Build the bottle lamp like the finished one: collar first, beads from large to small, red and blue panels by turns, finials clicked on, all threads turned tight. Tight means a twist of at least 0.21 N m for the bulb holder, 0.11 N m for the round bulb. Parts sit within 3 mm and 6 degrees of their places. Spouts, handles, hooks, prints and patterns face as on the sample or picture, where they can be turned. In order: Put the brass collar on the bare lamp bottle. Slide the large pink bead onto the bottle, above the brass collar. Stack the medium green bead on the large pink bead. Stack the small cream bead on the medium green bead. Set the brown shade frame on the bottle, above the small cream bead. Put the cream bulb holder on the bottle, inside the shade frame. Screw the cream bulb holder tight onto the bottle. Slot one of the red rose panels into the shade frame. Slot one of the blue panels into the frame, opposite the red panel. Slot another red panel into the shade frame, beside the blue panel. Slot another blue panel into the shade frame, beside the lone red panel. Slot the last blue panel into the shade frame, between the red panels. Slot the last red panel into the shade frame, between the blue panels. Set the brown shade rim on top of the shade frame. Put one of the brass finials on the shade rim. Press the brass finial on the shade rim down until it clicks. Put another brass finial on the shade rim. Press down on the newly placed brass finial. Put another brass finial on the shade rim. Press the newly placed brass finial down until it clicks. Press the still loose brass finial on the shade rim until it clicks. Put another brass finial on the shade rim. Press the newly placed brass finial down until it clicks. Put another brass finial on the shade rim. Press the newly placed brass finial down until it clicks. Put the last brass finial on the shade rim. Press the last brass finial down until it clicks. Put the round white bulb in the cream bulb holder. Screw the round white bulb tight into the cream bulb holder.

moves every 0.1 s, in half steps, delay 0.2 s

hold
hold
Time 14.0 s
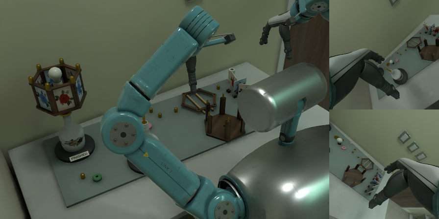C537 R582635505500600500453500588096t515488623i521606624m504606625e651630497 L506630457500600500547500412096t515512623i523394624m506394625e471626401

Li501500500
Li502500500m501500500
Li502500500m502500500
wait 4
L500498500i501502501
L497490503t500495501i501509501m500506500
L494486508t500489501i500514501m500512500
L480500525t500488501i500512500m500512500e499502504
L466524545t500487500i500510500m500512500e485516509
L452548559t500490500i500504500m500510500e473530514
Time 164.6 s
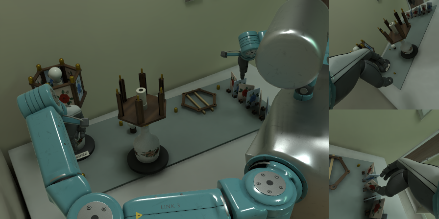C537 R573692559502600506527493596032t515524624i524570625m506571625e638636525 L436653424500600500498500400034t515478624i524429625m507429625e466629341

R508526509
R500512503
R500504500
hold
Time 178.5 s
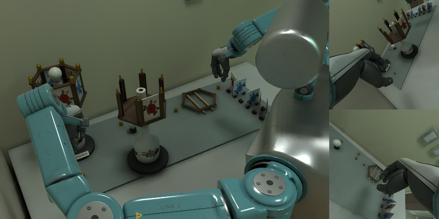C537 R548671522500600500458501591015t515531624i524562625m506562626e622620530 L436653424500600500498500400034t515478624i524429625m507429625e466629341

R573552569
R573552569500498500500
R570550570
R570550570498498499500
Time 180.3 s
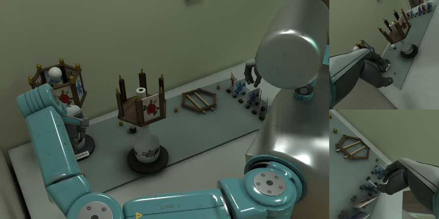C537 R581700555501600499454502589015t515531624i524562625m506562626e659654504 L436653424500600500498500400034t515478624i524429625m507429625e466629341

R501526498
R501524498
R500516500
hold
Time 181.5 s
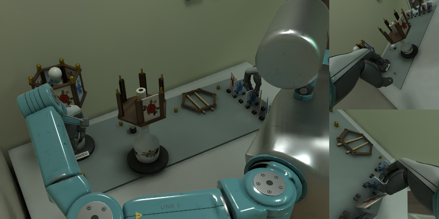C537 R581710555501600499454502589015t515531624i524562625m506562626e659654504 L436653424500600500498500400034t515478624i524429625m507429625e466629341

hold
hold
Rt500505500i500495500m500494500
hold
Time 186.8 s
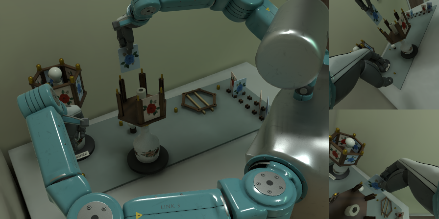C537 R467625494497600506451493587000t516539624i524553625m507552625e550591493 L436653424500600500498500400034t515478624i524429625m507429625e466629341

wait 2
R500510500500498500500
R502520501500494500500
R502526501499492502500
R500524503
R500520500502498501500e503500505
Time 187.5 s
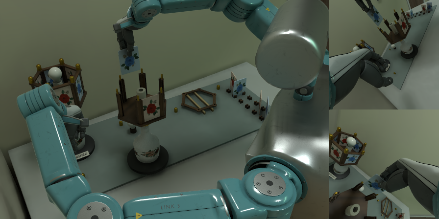C537 R467628494496600506449493586000t516539624i524553625m507552625e551592496 L436653424500600500498500400034t515478624i524429625m507429625e466629341

R500516500
hold
hold
R499500502
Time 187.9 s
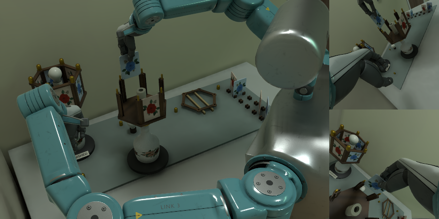C537 R467632494495600507448492585000t516539624i524553625m507552625e551592496 L436653423500600500498500400034t515478624i524429625m507429625e466629341

hold
hold
R500508500
R500518500
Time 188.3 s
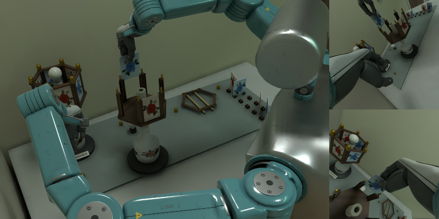C537 R467632495495600506448492585000t516539624i524553625m507552625e551592496 L436653424500600500498500400034t515478624i524429625m507429625e466629341

R502528501
R501536498
R501544498
R500550500
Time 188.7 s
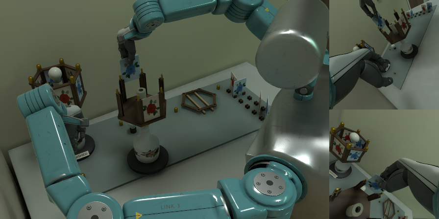C537 R467637495495600507448492585000t516539624i524553625m507552625e551594498 L436653424500600500498500400034t515478624i524429625m507429625e466629341

R500554500
R500552500e497514507
R500540500t500509497
R500528500
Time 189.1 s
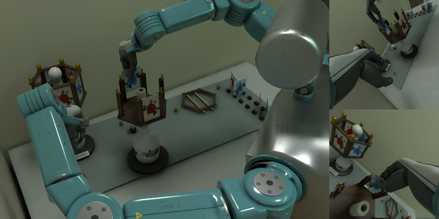C537 R467648495495600507448492585000t516539624i524553625m507552625e550598500 L436653424500600500498500400034t515478624i524429625m507429625e466629341

R500514500
R500504500
hold
hold
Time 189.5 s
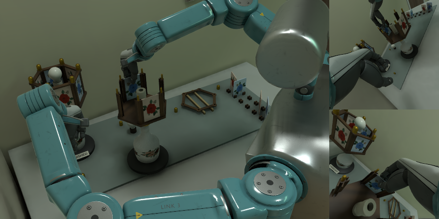C537 R467652495495600507448492585000t515539624i524553625m507552625e549599501 L436653424500600500498500400034t515478624i524429625m507429625e466629341

Rt500505499i500498500m499497499
Rt501500500i500499500m500499500
Rt500499500i500501500m500501500
Rt500499500i500502500m500502500
Rt500498500i500503500m500503500
Rt500497500i500503500m500503500
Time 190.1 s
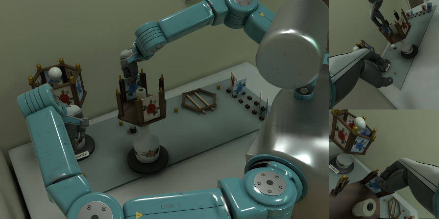C537 R467652495495600506448492585002t516537624i524555626m507554625e549599501 L436653424500600500498500400034t515478624i524429625m507429625e466629341

Rt500495500i500506500m500506500
Rm500506500
hold
hold
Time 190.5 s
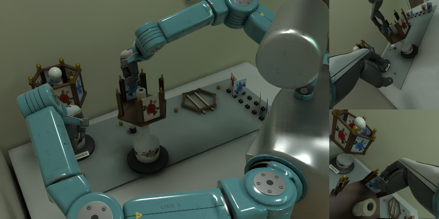C537 R467652495495600506448492585013t515533624i524561626m507561625e549599501 L436653424500600500498500400034t515478624i524429625m507429625e466629341

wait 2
R500490500
R500478500
R502458501
R511444506500498500500
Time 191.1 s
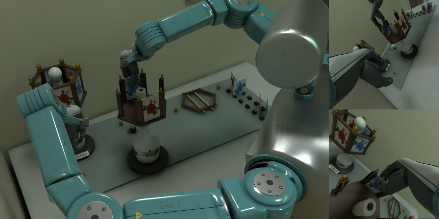C537 R467650494495600506448492585014t516532624i524561626m507562625e550599501 L436653424500600500498500400034t515478624i524429625m507429625e466629341

R538444520498494499500
R566458533498488499500e571472550
R586486544497484497500e589484568
R594510546497482497500e597502574
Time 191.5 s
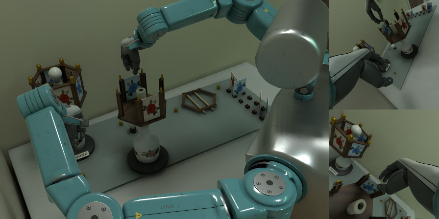C537 R472640497495600506445493583014t516532624i524561626m507562625e558594506 L436653423500600500498500400034t515478624i524429625m507429625e466629341

R596526544497482497500e598518572
R595534541497482497500e598528564
R594538540495482496500e600534555
R592542539497482495500
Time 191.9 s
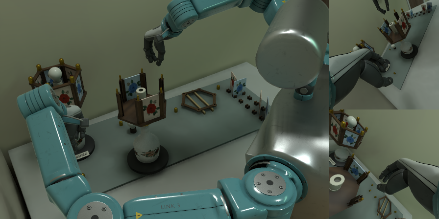C537 R494643507496600503433495574014t516532624i524561626m507562625e579596520 L436653424500600500498500400034t515478624i524429625m507429625e466629341

R591544538498482496500
R591546538498482496500
R591546538497482495500
R591548538497482495500
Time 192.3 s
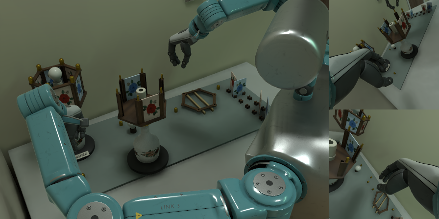C537 R511651514497600501425497566014t516532624i524561626m507562625e601607529 L436653424500600500498500400034t515478624i524429625m507429625e466629341

R589550536498482496500
R589548536498482496500
R588548538498482496500
R588550538497482495500
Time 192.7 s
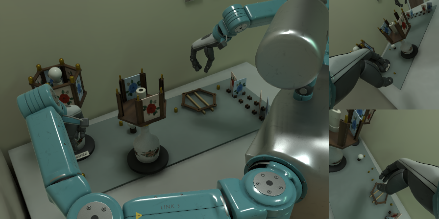C537 R533663523500600500416500554014t516532624i524561626m507562625e624623530 L436653424500600500498500400034t515478624i524429625m507429625e466629341

R588552538498482496500
R588552538498482496500
R588552538498482496500e575572442
R587550539499482494500e559568443
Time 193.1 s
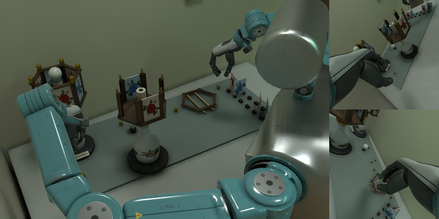C537 R549672529502600498410503544014t516532624i524561626m507562625e644639521 L436653424500600500498500400034t515478624i524429625m507429625e466629341

R585552538499480494500
R585556538499480494500
R582556538500482497500
R577556539500482497500e527528457
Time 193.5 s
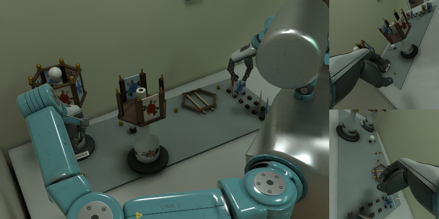C537 R570685538506600498405506530014t516532624i524561626m507562625e656651509 L436653424500600500498500400034t515478624i524429625m507429625e466629341

R563556533501486496500e517522470
R547552525501492496500e511512480
R527538514500496497500e507506488
R511524506e502506494
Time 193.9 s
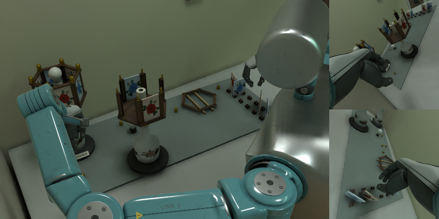C537 R583695545508600498402508521014t516532624i524561626m507562625e660656501 L436653424500600500498500400034t515478624i524429625m507429625e466629341

R502512501e500506497
R500506500e501500498
hold
hold
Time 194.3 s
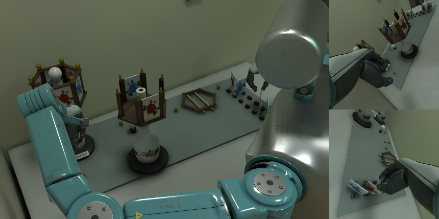C537 R585700546509600498402509519014t516532624i524561626m507562625e661657501 L436653424500600500498500400034t515478624i524429625m507429625e466629341

hold
R503504500
R507510501
R508520499500498500500
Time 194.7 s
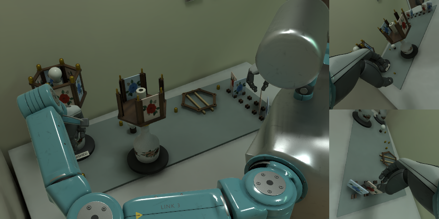C537 R585700546509600498402509519014t516532624i524561626m507562625e661656501 L436653424500600500498500400034t515478624i524429625m507429625e466629341

R508528499
R506524499
R503516500
R500508500
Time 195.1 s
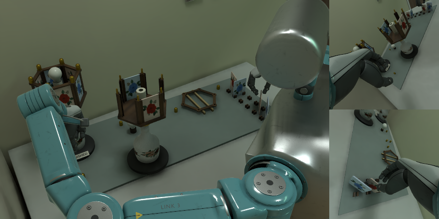C537 R587705546509600498402509519014t516532624i524561626m507562625e661657499 L436653424500600500498500400034t515478624i524429625m507429625e466629341

hold
R494500501
R489502501
R487508503
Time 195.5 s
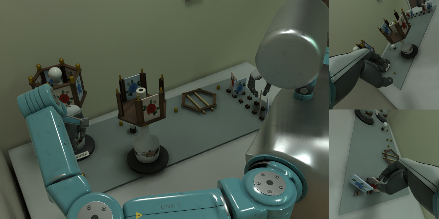C537 R586706546509600498402509519014t516532624i524561626m507562625e661657499 L436653424500600500498500400034t515478624i524429625m507429625e466629341

R493514502e495508503
R499518502
R503518500
hold
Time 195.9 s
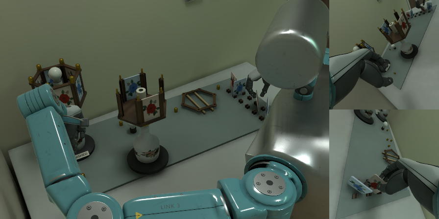C537 R585709546509600498402509519014t516532624i524561626m507562625e660658500 L436653424500600500498500400034t515478624i524429625m507429625e466629341

R501504498
hold
hold
hold
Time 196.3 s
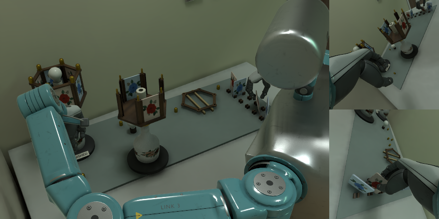C537 R585710546509600498402509519014t516532624i524561626m507562625e660658500 L436653424500600500498500400034t515478624i524429625m507429625e466629341

hold
Ri500499500
Rt500505500i500494500m500495500
hold
Ri500494500m500495500
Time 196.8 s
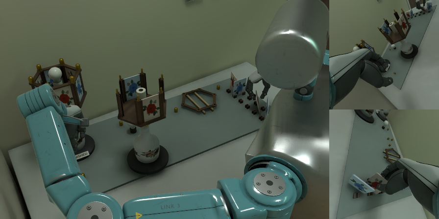C537 R585710546509600498402509519012t516533624i524560626m507561625e660658500 L436653424500600500498500400034t515478624i524429625m507429625e466629341

Rt500504500i500494500m500495500
Rt499504500i500495499m500495500
Rt499504500i500496499m500495500
Rt500503499i499497499m500499499
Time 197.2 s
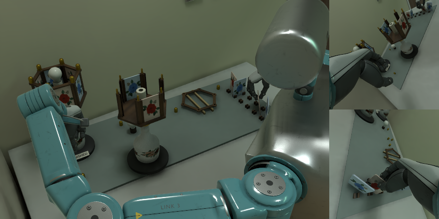C537 R585710546509600498402509519000t515538625i524553626m507553626e660658500 L436653424500600500498500400034t515478624i524429625m507429625e466629341

Rt501508497i498496498m499498498
Rt501512495i498493497m499496497
hold
Rm500495498
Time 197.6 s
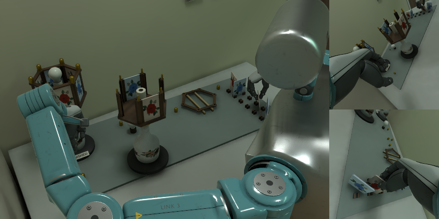C537 R585710546509600498402509519000t515539624i524552625m506553625e660658500 L436653424500600500498500400034t515478624i524429625m507429625e466629341

R499498502
R499492502i498494498
R500482500
R500466497
